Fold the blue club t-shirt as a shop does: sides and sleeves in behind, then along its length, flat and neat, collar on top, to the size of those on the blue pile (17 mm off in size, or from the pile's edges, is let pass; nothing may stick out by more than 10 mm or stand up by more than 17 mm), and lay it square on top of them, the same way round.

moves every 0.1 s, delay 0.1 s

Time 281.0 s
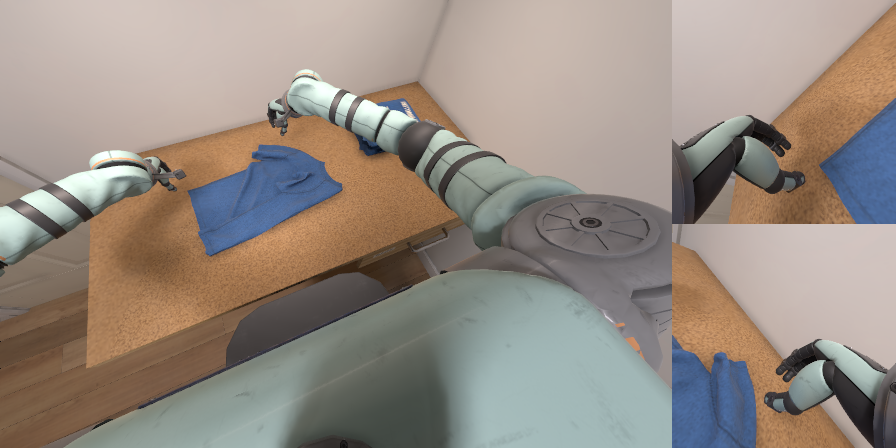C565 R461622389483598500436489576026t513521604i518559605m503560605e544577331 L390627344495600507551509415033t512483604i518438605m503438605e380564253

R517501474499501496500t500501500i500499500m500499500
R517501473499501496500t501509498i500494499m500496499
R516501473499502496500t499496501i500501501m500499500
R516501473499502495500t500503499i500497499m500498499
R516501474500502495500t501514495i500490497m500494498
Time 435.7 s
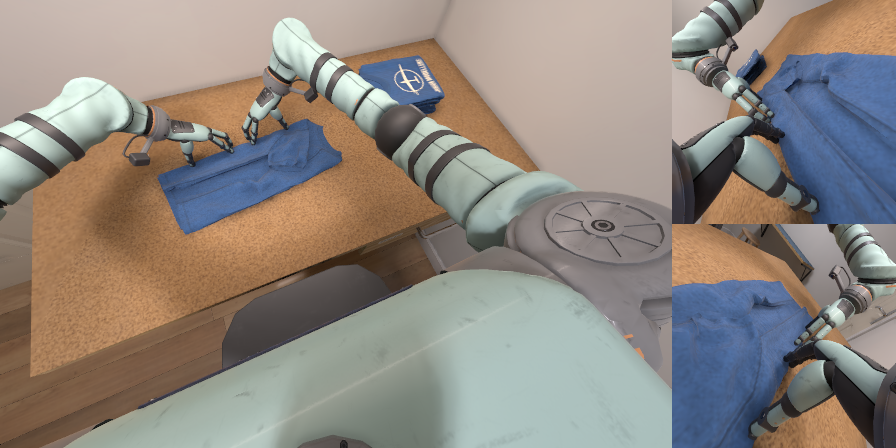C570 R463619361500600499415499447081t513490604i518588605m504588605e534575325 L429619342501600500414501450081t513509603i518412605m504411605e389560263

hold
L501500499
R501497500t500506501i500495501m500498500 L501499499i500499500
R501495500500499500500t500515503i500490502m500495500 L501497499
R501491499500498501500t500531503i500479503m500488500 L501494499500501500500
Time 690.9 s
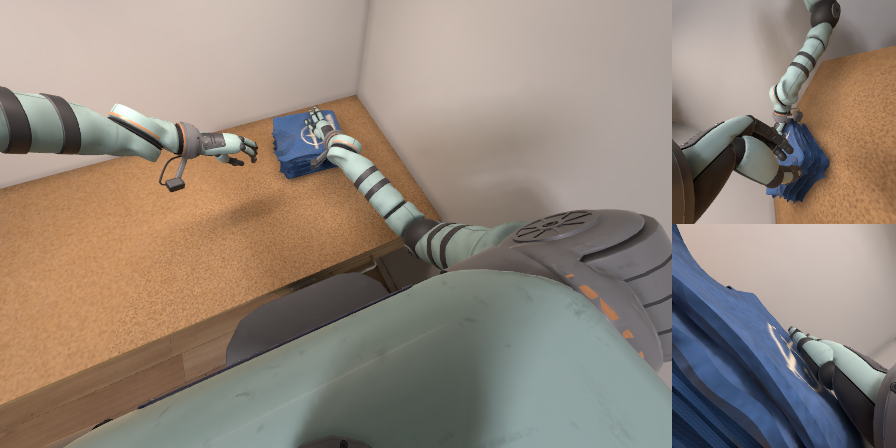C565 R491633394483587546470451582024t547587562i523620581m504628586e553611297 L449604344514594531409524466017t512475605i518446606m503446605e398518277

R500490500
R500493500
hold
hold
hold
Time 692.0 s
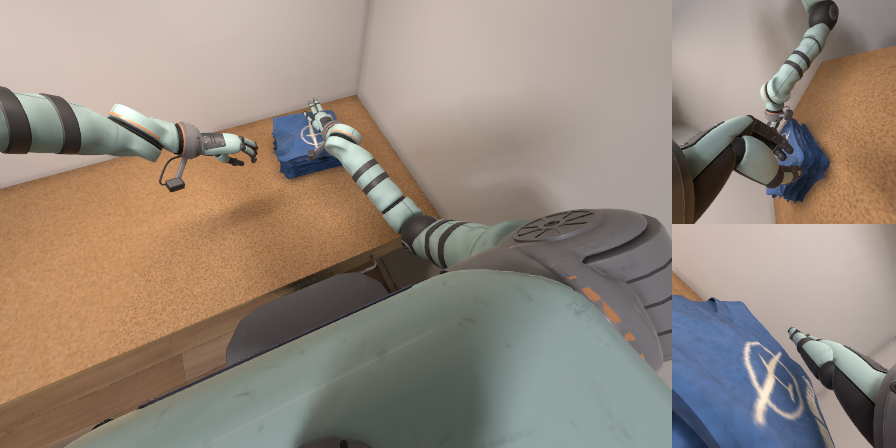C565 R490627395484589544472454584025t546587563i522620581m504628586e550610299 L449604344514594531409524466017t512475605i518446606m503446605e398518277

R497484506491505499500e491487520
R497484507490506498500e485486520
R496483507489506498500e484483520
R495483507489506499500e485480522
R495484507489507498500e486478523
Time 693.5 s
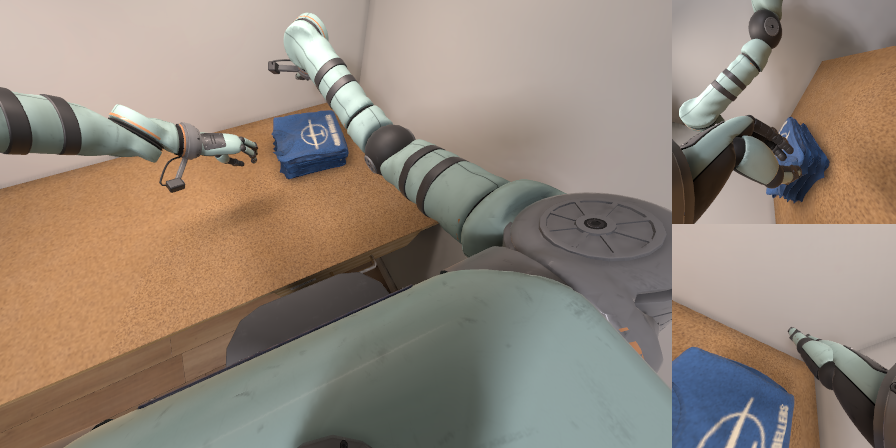C565 R483608405498599488503512599025t546587563i522620581m504628586e527574328 L449604344514594531409524466017t512475605i518446606m503446605e398518277

R499495502496503499500
R500495501497502500500
R500496499498501500500
hold
hold
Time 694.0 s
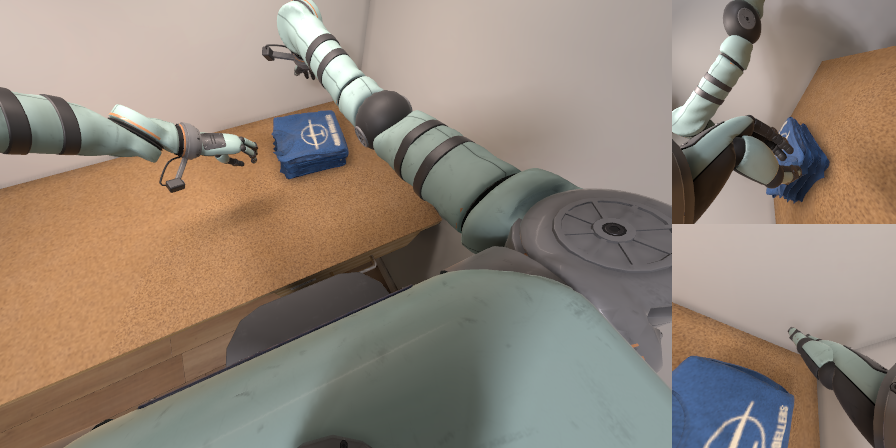C565 R481607407498598479508521597025t546587563i522620581m504628586e521562330 L449604344514594531409524466017t512475605i518446606m503446605e398518276

hold
hold
hold
R502498497
hold
hold
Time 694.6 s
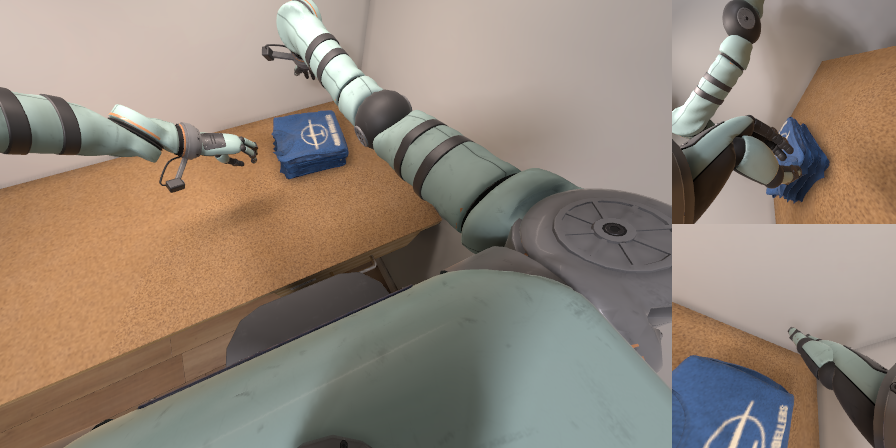C565 R481607407499598479508521597025t546587563i522620581m504628586e522562330 L449604344514594531409524466017t512475605i518446606m503446605e398518276

hold
Rt503499501i500499502
Rt516484510i499492509m500495505
Rt518460525i497482516m500484513
Rt500436537i496475518m500470517
Rt464424533i497477514m500469513
Rt451439518m500480506
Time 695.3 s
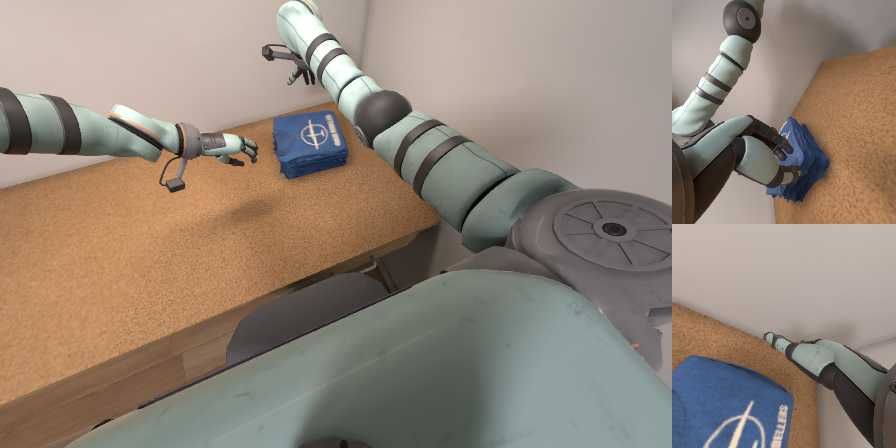C565 R481606407499598479508521597043t564552586i519604597m504612599e522563330 L449604344514594531409524466017t512475605i518446606m503446605e398518276

Rt465463503m500490502
Rt484482497
Rt491493498
R502499497
R502500497501499500500
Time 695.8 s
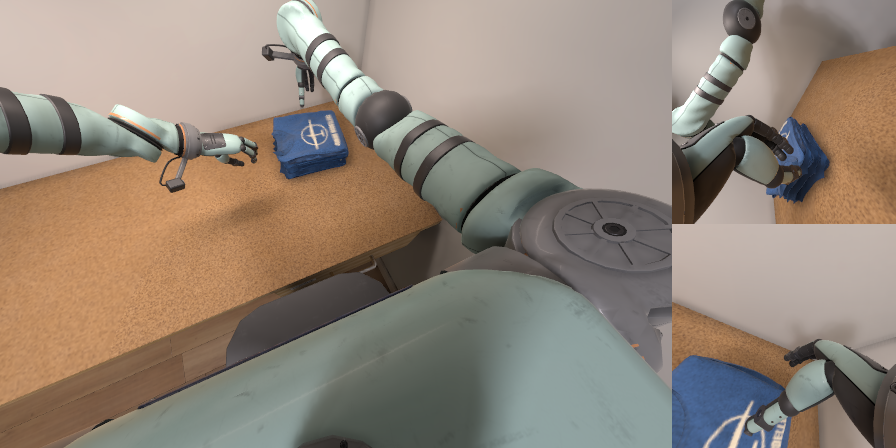C565 R481606407499598479508521597081t516490604i518589604m504590605e522563330 L449604344514594531409524466017t512475605i518446606m503446605e398518276

R501501497502497500500t499500500
R501502497502494501500
R502504497502492501500m500499500
R503505496503492500500
R503506496504491500500
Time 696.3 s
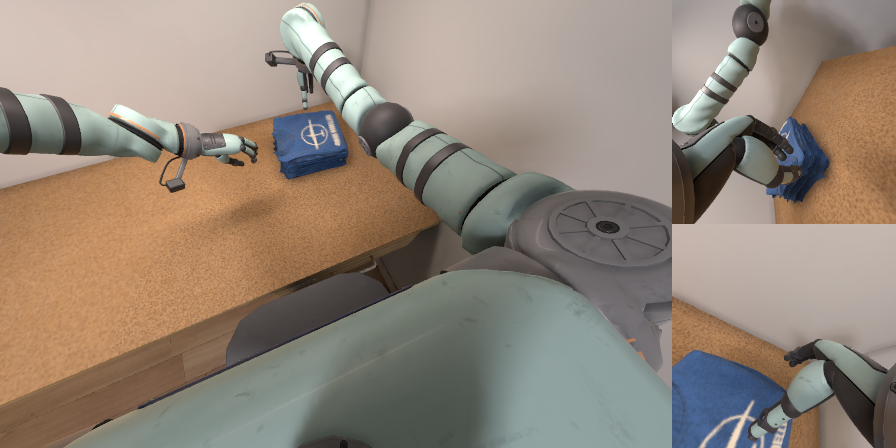C565 R482608406499598482500518598081t513490603i518589604m504590605e524568329 L449604344514594531409524466017t512475605i518446606m503446605e398518277

R502507496504490500500
R502507496504490501500
R502506497503491501500
R501505497503491500500
R501505497503492500500
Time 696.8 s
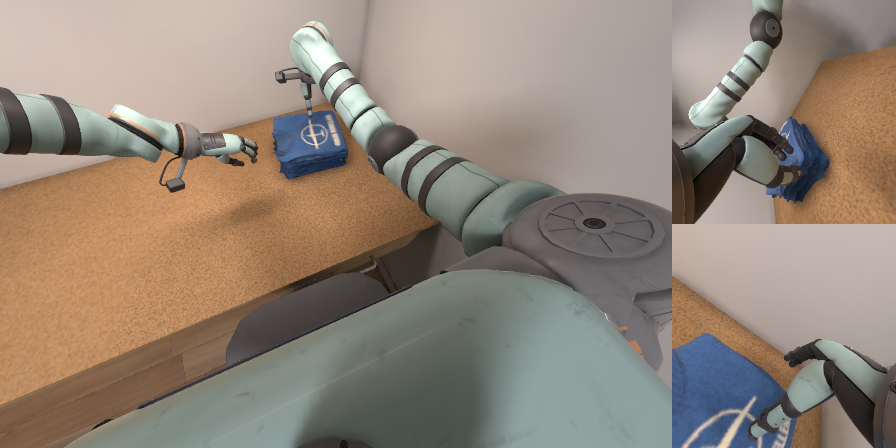C565 R482613406501599489482511598081t513490603i518589604m504589605e529577327 L449604344514594531409524466017t512475605i518446606m503446605e398518277

R502504497502494501500
R501501498501496501500
R501500498501498500500
hold
hold
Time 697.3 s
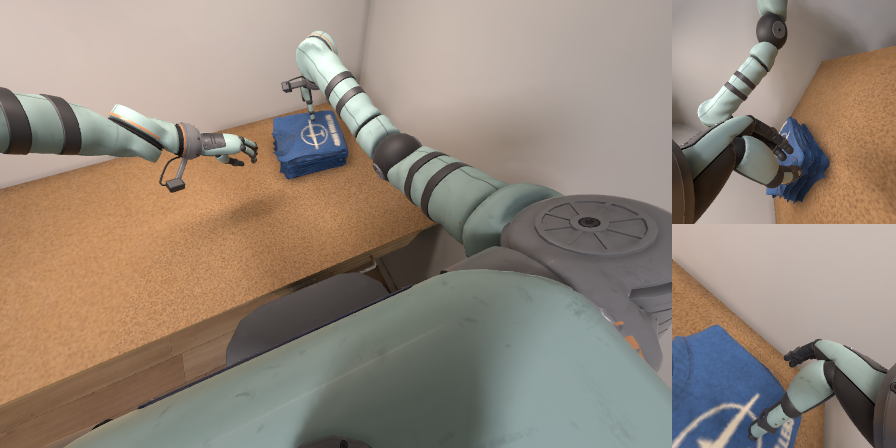C565 R483615405502600493472507596081t513490603i518589604m504589605e532580326 L449604344514594531409524466017t512475605i518446606m503446605e398518277

hold
R501498499
hold
R500498500
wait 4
R501499498
R501501498
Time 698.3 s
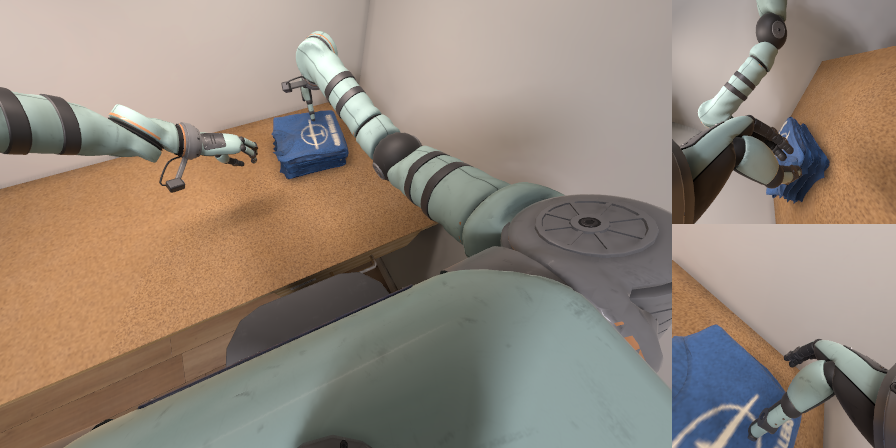C565 R483615406502600493472507596081t513490603i518589604m504589605e532580326 L449604344514594531409524466017t512475605i518446606m503446605e398518277

R501502499
R501503499
R500504499
R500504498
R501503498
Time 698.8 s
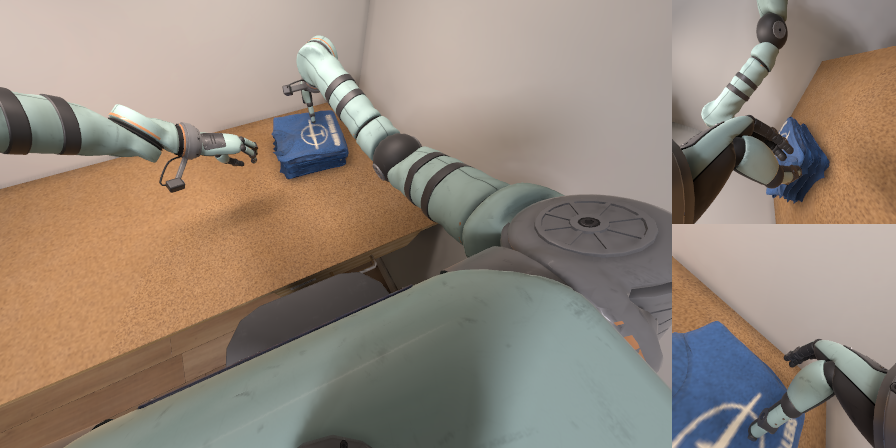C565 R483618406502600493472507596081t513490603i518589604m504589605e532580326 L449604344514594531409524466017t512475605i518446606m503446605e398518277

R501503498
R501504499
R500504499
R500503498
R501503498
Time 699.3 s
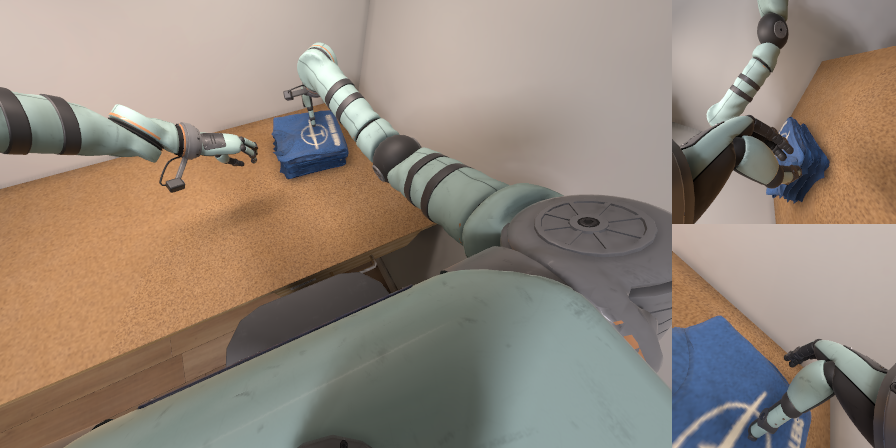C565 R483621406502600493472507596081t513490603i518589604m504589605e532580326 L449604344514594531409524466017t512475605i518446606m503446605e398518277

R501504499
R501504499
R501503498
R501504498
R500504498
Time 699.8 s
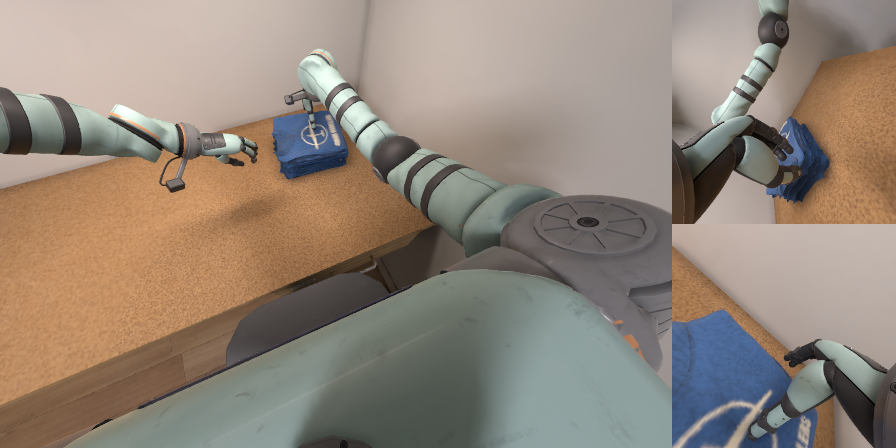C565 R483624406502600493472507596081t513490603i518589604m504589605e532581326 L449604344514594531409524466017t512475605i518446606m503446605e398518277

R500502498
R501500499
R501500499
hold
hold
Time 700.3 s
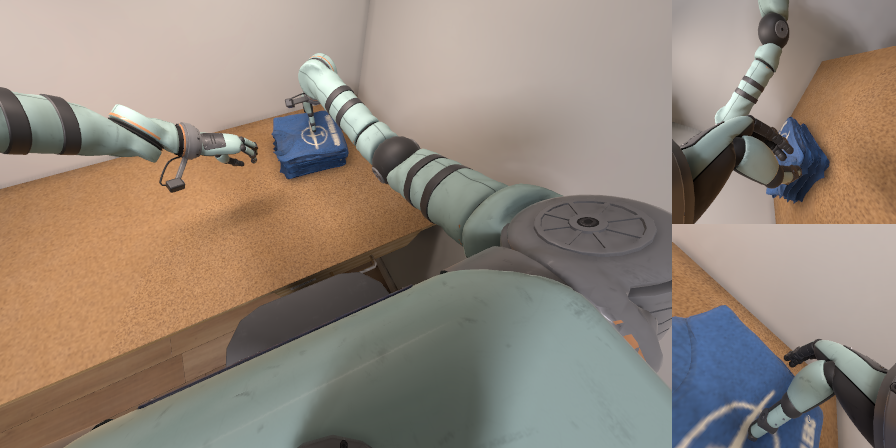C565 R483626406502600493472507596081t513490603i518589604m504589605e532581326 L449604344514594531409524466017t512475605i518446606m503446605e398518277

hold
hold
hold
Rt500501500
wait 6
Rt501501500
hold
hold
Rt500501500
Rt500501500
Rt500502500
Rt500503500
Rt500503501
Rt500504501
hold
hold
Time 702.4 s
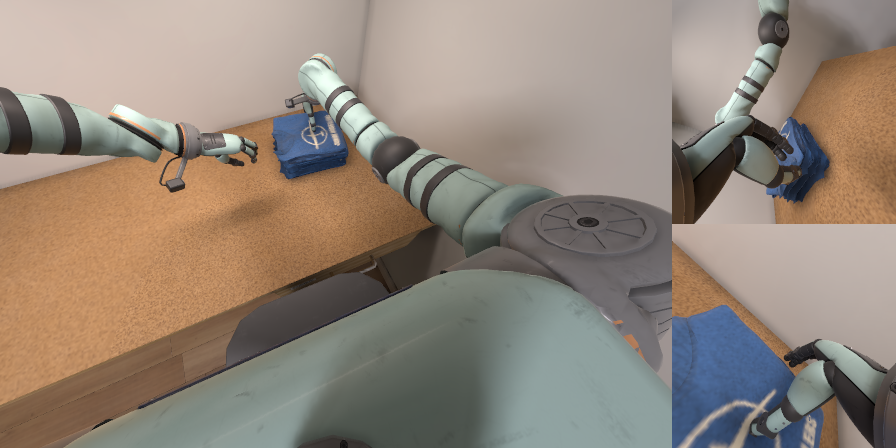C565 R483626406502600493472507596081t513493603i518589604m504589605e532581326 L449604344514594531409524466017t512475605i518446606m503446605e398518277

Rt500501500
hold
hold
Rt501501500
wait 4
R501498498t500503501i500498501m500498500
R501498497t500504501i500496501m500496500
R501498496
Rt500504502i500497501m500497500
R501499497
